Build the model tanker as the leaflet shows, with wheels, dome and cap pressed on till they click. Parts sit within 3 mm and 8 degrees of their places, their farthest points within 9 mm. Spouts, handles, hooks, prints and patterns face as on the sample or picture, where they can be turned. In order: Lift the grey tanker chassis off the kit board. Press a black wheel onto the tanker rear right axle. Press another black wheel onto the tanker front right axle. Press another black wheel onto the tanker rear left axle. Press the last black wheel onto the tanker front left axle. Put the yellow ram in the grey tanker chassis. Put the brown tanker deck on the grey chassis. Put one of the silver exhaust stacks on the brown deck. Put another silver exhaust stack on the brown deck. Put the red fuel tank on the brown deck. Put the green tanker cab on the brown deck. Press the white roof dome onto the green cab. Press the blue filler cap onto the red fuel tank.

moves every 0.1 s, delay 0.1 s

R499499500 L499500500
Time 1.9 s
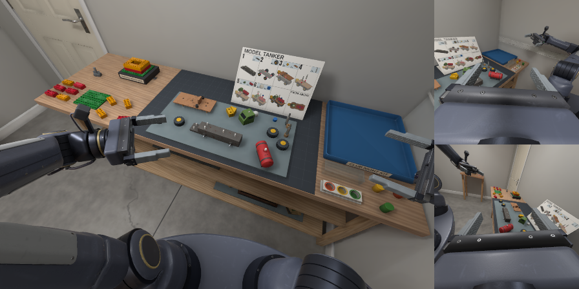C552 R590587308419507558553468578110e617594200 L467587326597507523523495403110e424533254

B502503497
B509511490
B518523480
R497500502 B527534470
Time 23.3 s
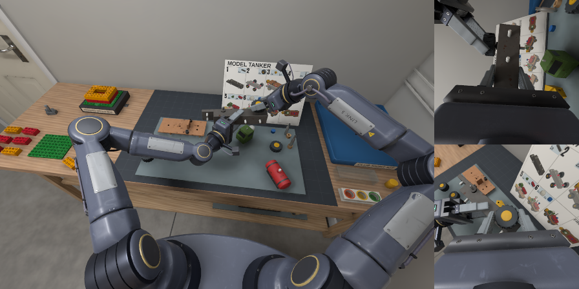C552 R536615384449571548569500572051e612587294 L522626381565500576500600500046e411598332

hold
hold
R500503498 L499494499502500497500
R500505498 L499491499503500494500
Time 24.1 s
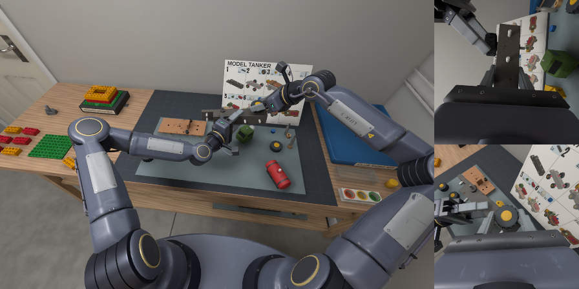C552 R535615384449570549569500572051e612587294 L522626381565500576501600500046e411598332

hold
R502515499497500498500
hold
L501484499505500489500
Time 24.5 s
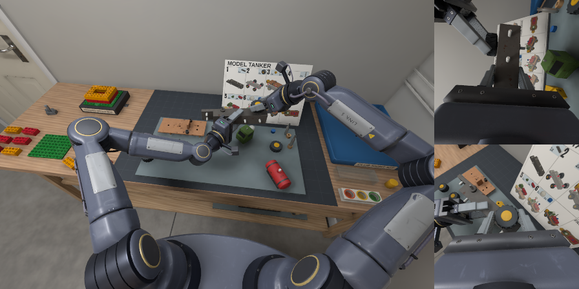C552 R535615384449570550569500572051e612587294 L521626381565499576501600500046e410598332

R502515498
hold
L501485499505500490500
R502511499 L501490499503500493500
R502507499498500499500 L502494499502500497500
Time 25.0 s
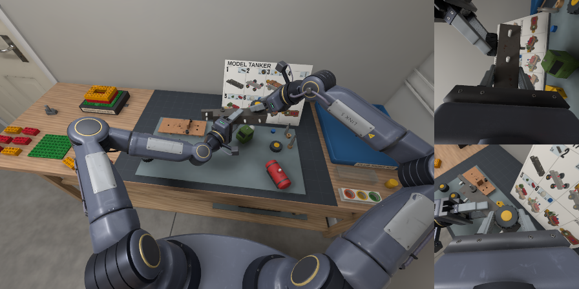C552 R535615384449570550569500572051e612587294 L521626381565499576501600500046e410598332

R502504499 L501498499501500499500
R501502499 L500502499500500500500
R500501499 L499502499500500501500
R499500499500500499500
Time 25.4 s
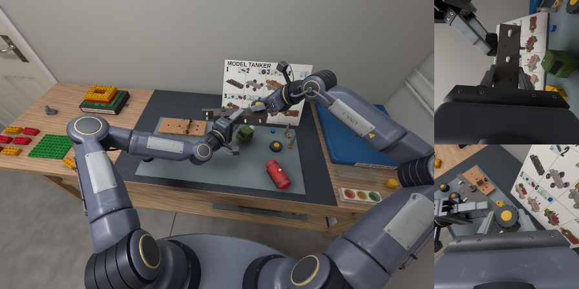C552 R535615384448570549569501572051e612587294 L522626381565500576500600500046e411597332

L499501499
R500499498
hold
hold
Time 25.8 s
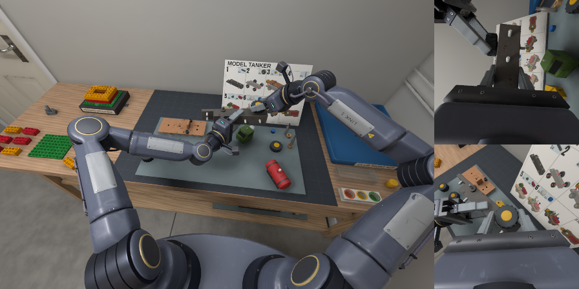C552 R535616384449570549569501572051e612587294 L522626381565500576500600500046e411597332

L500501499
L501501499
hold
hold
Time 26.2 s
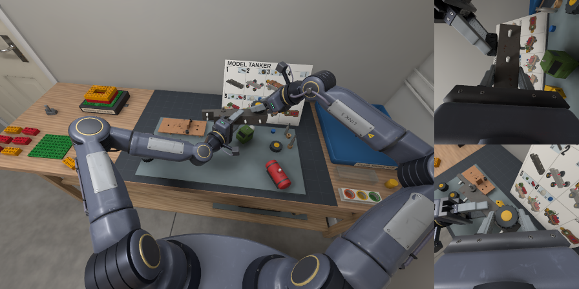C552 R536616384449571549569500572051e612587294 L522626381565500576500600500046e411598332

hold
R500499499
hold
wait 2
R499498498500500500513
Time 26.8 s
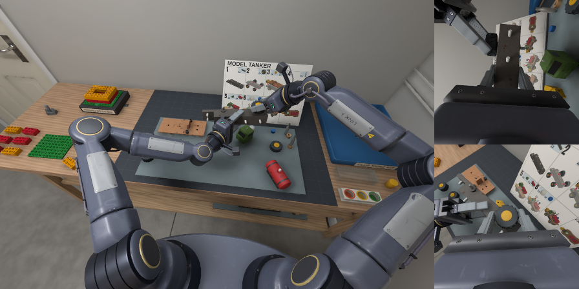C552 R536616384449571549569500572051e612588294 L522627381565500576500600500046e411598332

hold
hold
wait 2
R501500499 L500497499
hold
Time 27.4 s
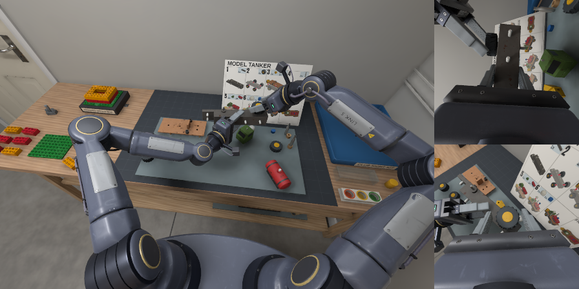C552 R535616384449571549569500572064e612587294 L522627381565501576499600500046e412597332

hold
hold
R500494499
R501488498500501499503
R508479494500502499500
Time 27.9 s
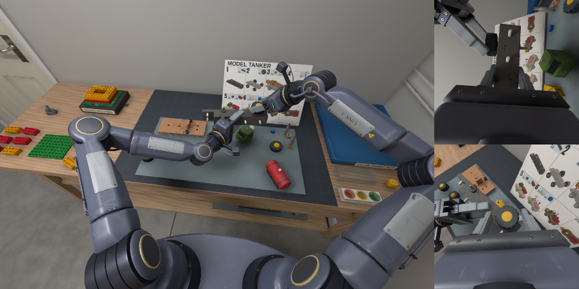C552 R536615384449571549569501572064e612587294 L522627381565501576499600500046e411597332

R517475489500504500500
R529479483500507500500
R535492479500510500500
R534515480500511500500
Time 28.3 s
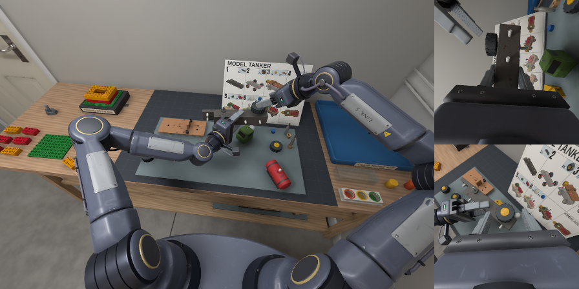C552 R542607380452571551573500568067e614582287 L522627381565501576499600500046e412597332

R528537484500511500500
R522553489500511500500
R519560490500512500500
R518563489500512500500e508507488
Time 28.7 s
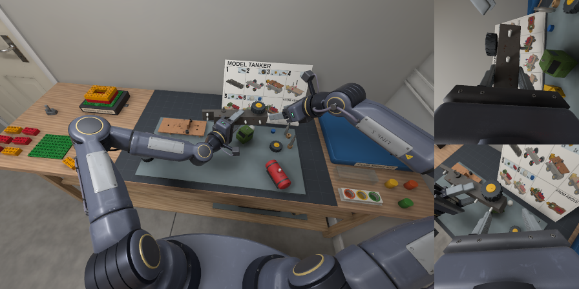C552 R554619374461571558583500556067e621581275 L522627381565501576499600500046e411597332

R518562489501511500500e506509493
R516558492500510500500e505511499
R512549494500508500500e503512504
R506534497500505500500
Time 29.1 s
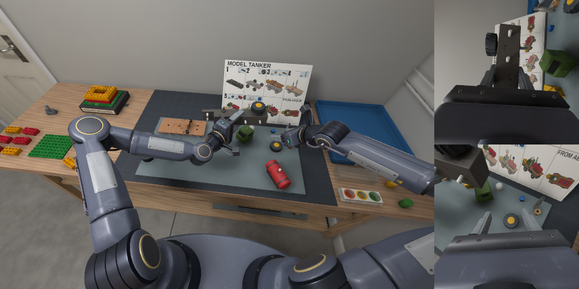C552 R562645370470571564591500542067e623584271 L522627381565501576499600500046e411597333

R502519499500503500500
R500507500
hold
hold
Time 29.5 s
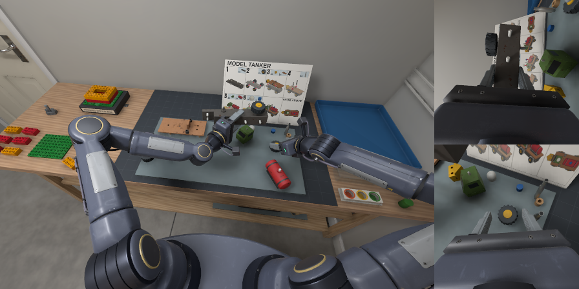C552 R563655370473571566593501537067e624588273 L522627381565501576499600500046e411597332

hold
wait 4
R499503501
R499508503
R498514505
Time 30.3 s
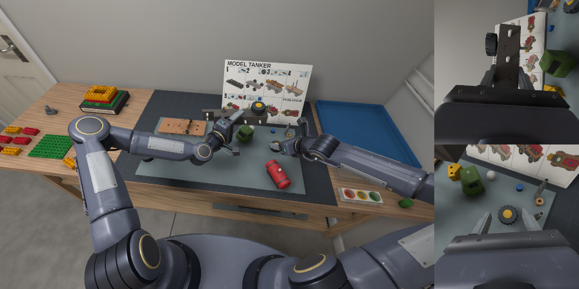C552 R563655370474571566593500537067e624588273 L522627381565501576499600500046e411597332

R497517506
R497514505
R498510503
hold
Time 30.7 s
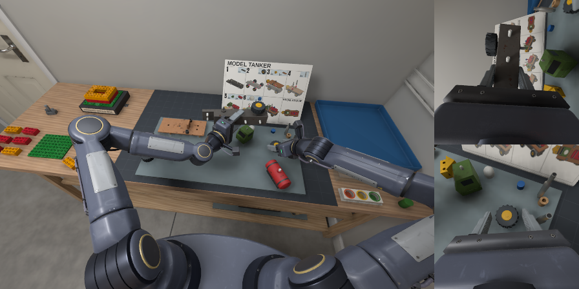C552 R563662373474571565593501537067e624594277 L522627381565501576499600500046e411597332

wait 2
R499499499500500500460
R499499499500500500460
R499499499500500500460
hold
R500499499
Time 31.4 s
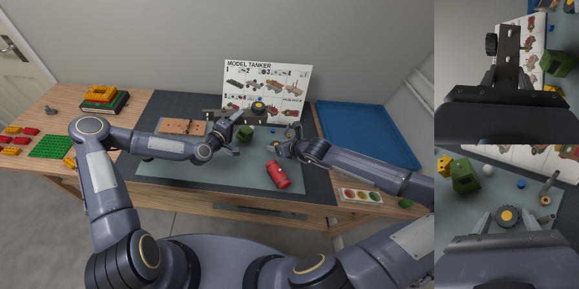C552 R562663373474571565593501537067e624594277 L522627381565501576499600500046e411597332

hold
R500499499501500499460
R499499499501500499490
R499500499500500500490
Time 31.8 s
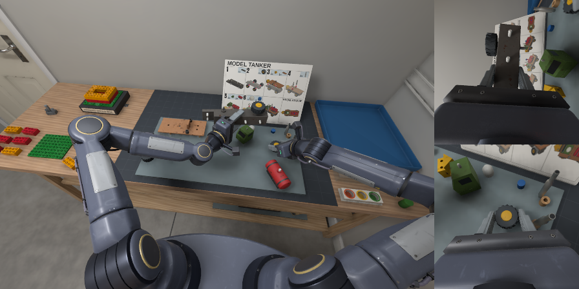C552 R563663373474571566593500537052e624594277 L522627381565501576499600500046e411597332

R499500499500500500490
R499500499500500500500
hold
hold
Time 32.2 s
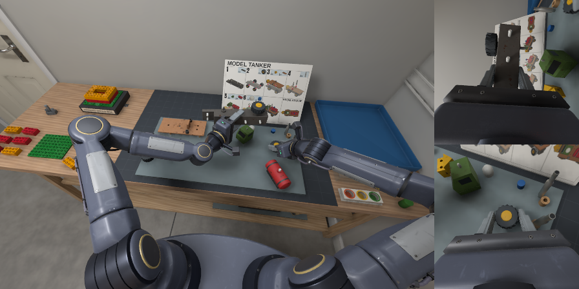C552 R562663373474571566593500537052e624595277 L522627381565501576499600500046e411597332

hold
hold
R499495499
R499488499e499495499
R498474500
